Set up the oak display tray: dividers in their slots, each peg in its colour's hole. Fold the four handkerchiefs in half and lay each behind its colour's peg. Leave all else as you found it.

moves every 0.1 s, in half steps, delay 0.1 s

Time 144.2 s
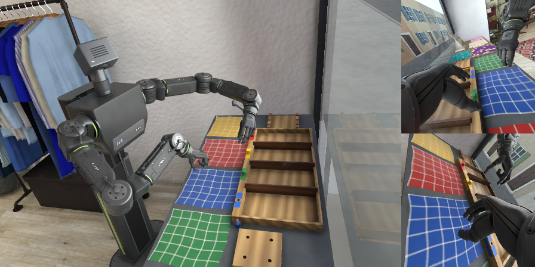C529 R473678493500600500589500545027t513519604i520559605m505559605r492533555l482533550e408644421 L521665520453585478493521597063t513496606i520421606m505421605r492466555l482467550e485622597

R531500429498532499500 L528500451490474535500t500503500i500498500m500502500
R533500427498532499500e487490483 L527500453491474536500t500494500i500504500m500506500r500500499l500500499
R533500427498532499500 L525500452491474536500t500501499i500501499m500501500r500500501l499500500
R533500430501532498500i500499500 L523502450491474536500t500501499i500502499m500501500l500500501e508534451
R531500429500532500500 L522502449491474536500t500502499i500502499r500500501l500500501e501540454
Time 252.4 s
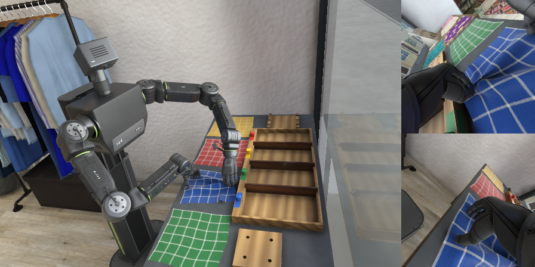C529 R457704505500600500527500596055t513507605i517574606m503575605r490575602l477576591e400661430 L500701492500600500527500596001t513465603i517452605m503451604r489455603l476454592e489629580

R498506499
R498506499m500499500
R498506499
R498506499
R497504500
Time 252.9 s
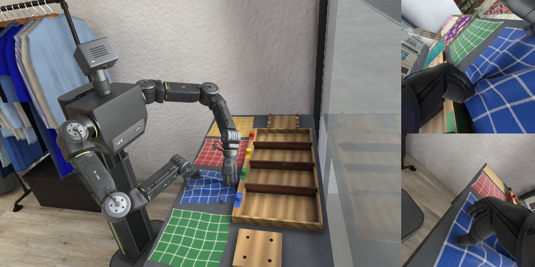C529 R457706505500600500527500596056t513505605i517574606m503574605r490575602l477576591e400662430 L500701492500600500527500596001t513465603i517452605m503451604r489455603l476454592e489629580

R497504500
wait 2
Rt500502500i500498500m500497501r500497500l500495501
Rt500504500i500496500m500495500r500494500l500493501
hold
Rt500504500i500496500m500495500r500495500l500496500
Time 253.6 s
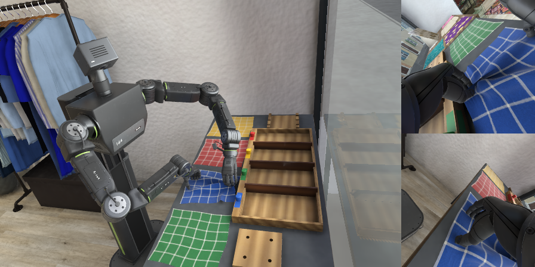C529 R457706505500600500527500596053t512506605i517572605m503572605r490570602l477569592e400662431 L499701492500600500527500596001t513465603i517452605m503451604r489455603l476454592e489629579

Rt500504500i500496500m500495500r500495500l500496500
Rt500504500m500495500r500495500
Rt500505500i500496500r500495500l500496500
Ri500495500m500495500r500495500l500496500
Rt500505500m500495500r500495500
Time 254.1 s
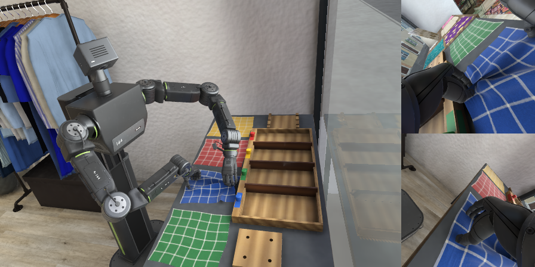C529 R457706505500600500527500596047t512509605i517570606m503569605r490561602l476563592e400662431 L499701492500600500527500596001t513465603i517452605m503451604r489455603l476454592e489629579

Rm500495500r500496500l500496500
Rt500505500i500496500m500495500r500496500l501496500
Rt500505500m500495500r500496500l501495500
Rt500505500i500495500m500495500r500496500l500495500
Rt500506500m500495500r500496500l500495500
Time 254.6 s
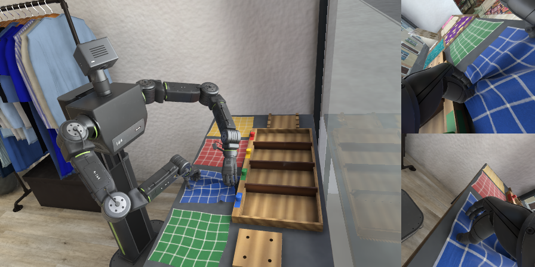C529 R457706505500600500527500596042t512512605i517568606m503565605r490555602l477557592e400662431 L499701492500600500527500596001t513465603i517452605m503451604r489455603l476454592e489629579

Ri500495500m500495500r500496500l500494500
Rt501506500i500495500m500495500r500496500l500494500
Rt501506500i500495500m500499500r500496500l500494500
Rt500507500i500494500r500496500l500494500
Rt500508500i500494500r500496500l500494500
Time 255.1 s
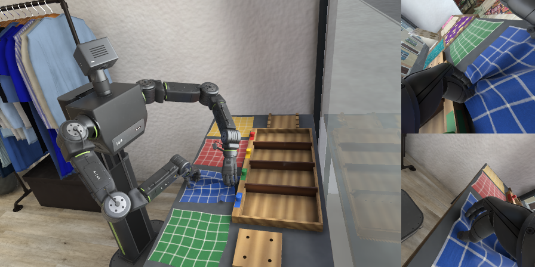C529 R457706505500600500527500596036t512515605i517563606m503564606r490549602l476548592e400662431 L499701492500600500527500596001t513465603i517452605m503451604r489455603l476454592e489629579

Rt500509499i500493499r500496500l500494499
Rt501506499i500496499m500498499r500500501l500496500
Rt501511498i500494499m500497499r500508500l500510500
Rt501514497i500495499m500496499l501514500
hold
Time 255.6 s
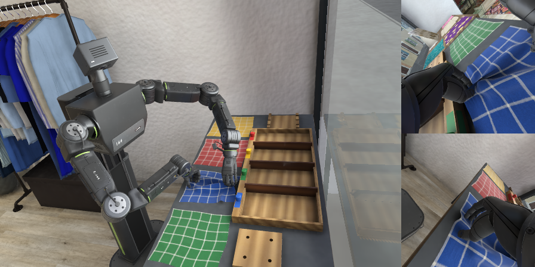C529 R457706505500600500527500596025t512522604i517558605m503561605r490553602l476551592e400662430 L499701491500600500527500596001t513465603i517452605m503451604r489455603l476454592e489629579

Rt501510498i500495499
Rm500499500l500501500
Rm500499500r500499500
Rt500502500i500496500m500498500l500499500
Rr500498500
Rl500499500
Rt500502500i500495499m500498500r500498500l500498500
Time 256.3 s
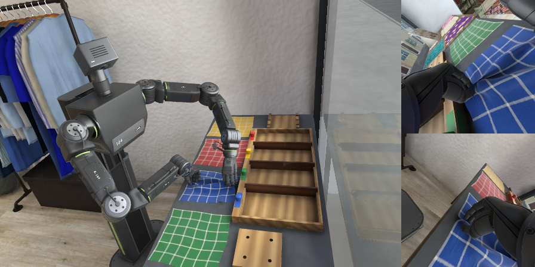C529 R457706505500600500527500596010t513533603i517556605m503557604r490552602l477554592e400662431 L500701492500600500527500596001t513465603i517452605m503451604r489455603l476454592e489629580

hold
Ri500495499l500498500
Rt500502499i500494499m500499500r500499500
Rm500499500r500499500l500499500
Rr500499500l500499500
Rr500499500
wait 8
R498502499
hold
R497502500
R497500500i500495499
Rm500499500
hold
R498498499r500499500l500499500
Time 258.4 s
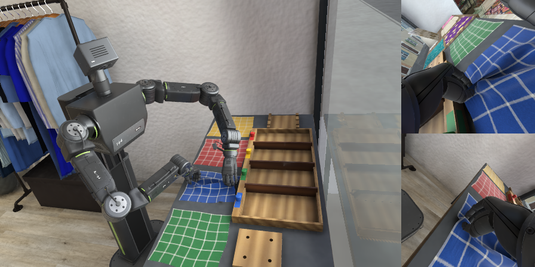C529 R457706505500600500527500596004t514536602i517551605m503554604r490550602l477552592e400662431 L500701492500600500527500596001t513465603i517452605m503451604r489455603l476454592e489629579

Rt500501500
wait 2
Ri500499500m500499500
Rt500501500
Rr500499500l500499500
Rt500502500i500498499
Rm500499500
Rr500499500
hold
Rl500499500
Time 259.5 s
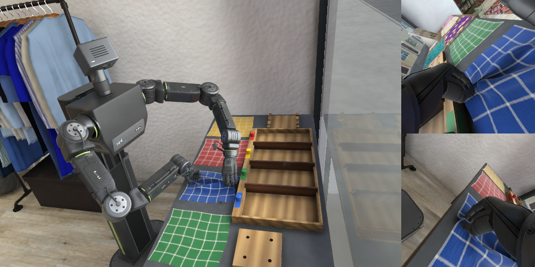C529 R457706505500600500527500596001t513536602i517549604m503552604r490548602l476550592e400662431 L500701492500600500527500596001t513465603i517452605m503451604r489455603l476454592e489629580

R497496500t500502499
R497494500
R497492500
R498490499
R498488499
R498488499
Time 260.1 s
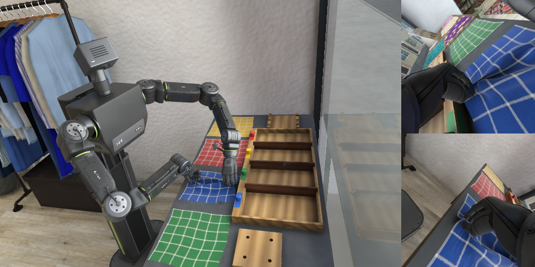C529 R457704505500600500527500596001t513537602i517549604m503552604r490548602l476549592e400661431 L500701492500600500527500596001t513465603i517452605m503451604r489455603l476454592e489629580

R496488499
R496488499
R497488500
R497490500
R497492500
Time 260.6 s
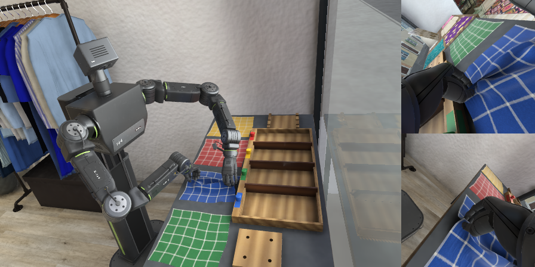C529 R457702505500600500527500596001t513537602i517549604m503552604r490548602l476549592e401661430 L499701492500600500527500596001t513465603i517452605m503451604r489455603l476454592e489629580

R497494500
hold
R498496499
hold
hold
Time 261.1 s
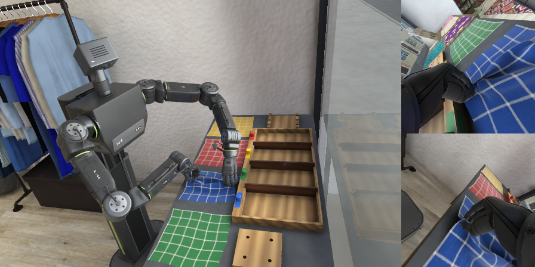C529 R457701505500600500527500596001t513537602i517549604m503552604r490548602l476549592e401661430 L500701492500600500527500596001t513465603i517452605m503451604r489455603l476454592e489629580

hold
R497494500 L497492500
R497488500 L497486500
R497480500 L497480500
R496476499 L497478500
R497472498 L497474500
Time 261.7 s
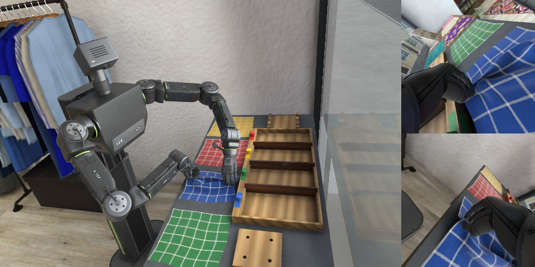C529 R457699505500600500527500596001t513537602i517549604m503552604r490548602l476549592e401660430 L499698492500600500527500596001t513465603i517452605m503451604r489455603l476454592e489628580

R497470498 L498472499
R498466499 L498468499
R496466499 L497468500
R496464499 L497466500
R496462499 L497466500
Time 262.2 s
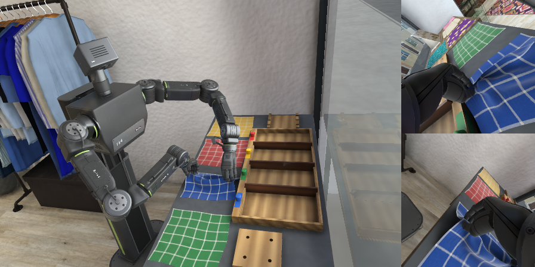C529 R457693505500600500527500596001t513537602i517549604m503552604r490548602l476549592e403658428 L500693492500600500527500596001t513465603i517452605m503451604r489455603l476454592e490626582

R497460498 L496462499
R497460498e514478491 L496462499
R497460498e519468484 L497462500
R497458500e522458479 L497460500e503478502
R496456499e520460482 L497460500
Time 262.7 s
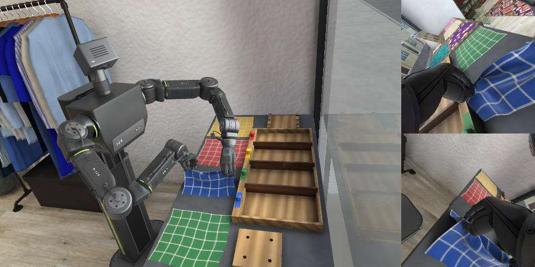C529 R456685505500600500527500596001t513537602i517549604m503552604r490548602l476549592e406653426 L499685492500600500527500596001t513465603i517452605m503451604r489455603l476454592e490623583

R496456499e517466487 L497460500
R496458499e518464486 L497460500
R496458499e519458484 L497460500
R496458499e518460486 L497460500
R497458498e512466487 L497460500
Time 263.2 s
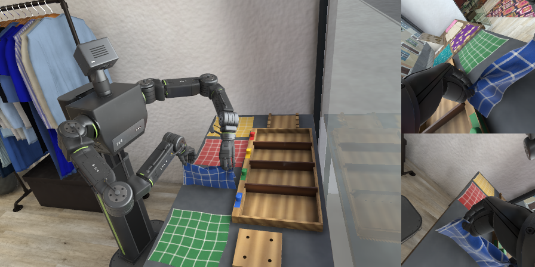C529 R456676505500600500527500596001t513537602i517549604m503552604r490548602l476549592e409645423 L499678492500600500527500596001t513465603i517452605m503451604r489455603l476454592e490619584

R496460499 L497462500
R496460499 L496462499
R496462499 L496464499
R497462498e510470493 L497464500
R496464499e511466491 L497466500
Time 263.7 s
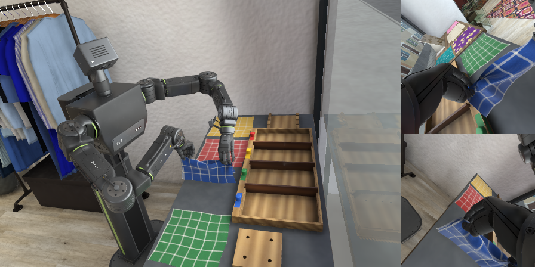C529 R456669504500600500527500596001t513537602i517549604m503552604r490548602l476549592e411640422 L499670492500600500527500596001t513465603i517452605m503451604r489455603l476454592e490616585

R496466499e511460488 L497468500
R497470500 L496472499
R498472499 L497472500
R498474499 L497476500
R497478498 L497478500
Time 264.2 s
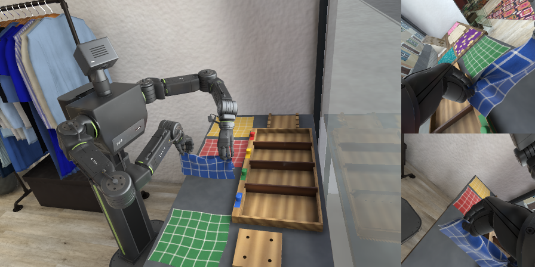C529 R456663504500600500527500596001t513537602i517549604m503552604r490548602l476549592e413634420 L499665492500600500527500596001t513465603i517452605m503451604r489455603l476454592e490613586

R496484499
hold
hold
hold
hold
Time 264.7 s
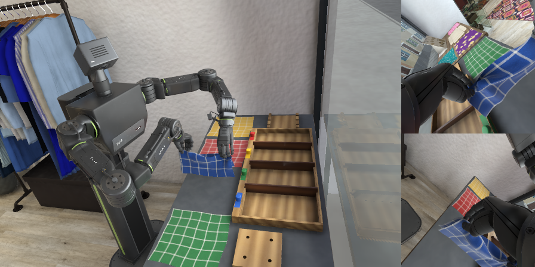C529 R456661504500600500527500596001t513537602i517549604m503552604r490548602l476549592e414633420 L499663492500600500527500596001t513465603i517452605m503451604r489455603l476454592e490613586

hold
hold
hold
hold
hold
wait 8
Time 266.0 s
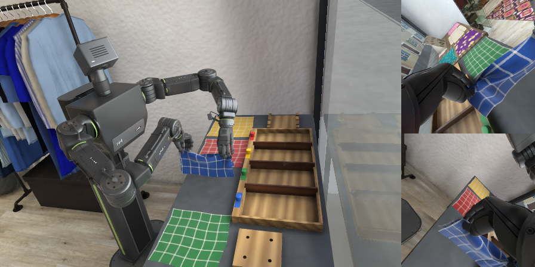C529 R456661504500600500527500596001t513537602i517549604m503552604r490548602l476549592e414633420 L499663492500600500527500596001t513465603i517452605m503451604r489455603l476454592e490613586

hold
hold
hold
hold
hold
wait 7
